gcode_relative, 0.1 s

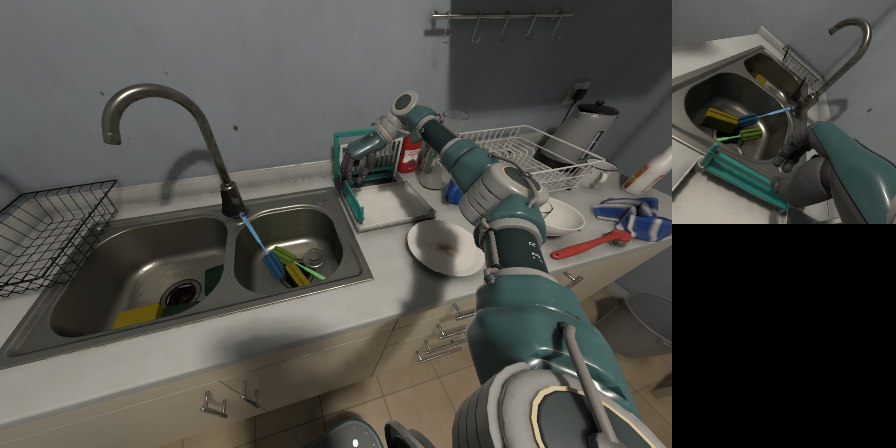R 618 -329 982, 4 16 -99, 22 96 16, 10, tips 15 34 124, 24 59 125, 6 60 125, -10 40 64, -21 38 57. Base. Head -25 44. Camera 129 -39 1349, 65 -30 -70, -42 -91 0

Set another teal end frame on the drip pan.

G91 G1 X3.4 Y-5.6 Z0.7 A0.8 B-0.3 C-3.6 S18.2
M100 (ring) 0.1 0.4 -0.9
